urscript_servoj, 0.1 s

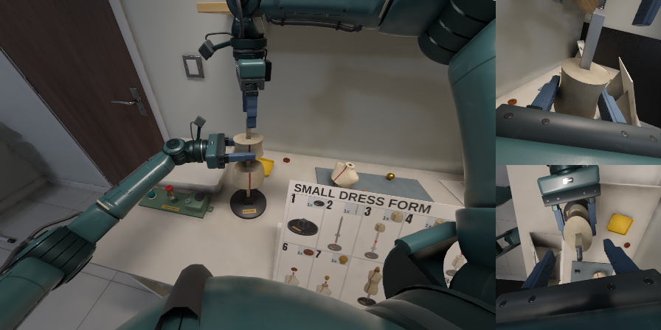R joints 127 27 -111 82 -58 93 149, 487 -134 371, 0 -1 -100, 99 -15 0, 79. L joints 57 12 -58 71 134 -55 102, 487 -138 265, -19 -98 -1, -98 19 -1, 59. Torso joints 412. Base. Head -16 41. Camera 110 -23 547, 72 -21 -66, -28 -96 0
servoj([2.2237, 0.4630, -1.9342, 1.4317, -1.0047, 1.6232, 2.5959]) # right
rq_move(71) # right
servoj([0.9985, 0.2011, -1.0130, 1.2456, 2.3399, -0.9529, 1.7729]) # left
rq_move(118) # left
set_torso([0.412])
set_base([0.000, 0.000, 0.0000])
set_head([-0.2789, 0.7200])

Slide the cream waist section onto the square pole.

servoj([2.2643, 0.5241, -1.9169, 1.4585, -0.9982, 1.6760, 2.4885]) # right
servoj([0.9492, 0.1807, -1.0089, 1.1929, 2.3319, -0.9789, 1.7021]) # left
rq_move(141) # left
